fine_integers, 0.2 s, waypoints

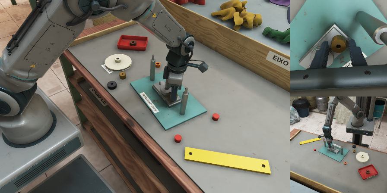R 524 -224 75, 1 0 -100, -83 -55 -1, 37. Base. Camera 15 -579 661, 50 51 -70, 71 -70 0
52429,-22384,7541,-27642,14811,-193,3664,0,0,0

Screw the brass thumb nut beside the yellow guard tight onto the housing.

52454,-22275,7580,-27910,14331,-205,3664,2,0,0
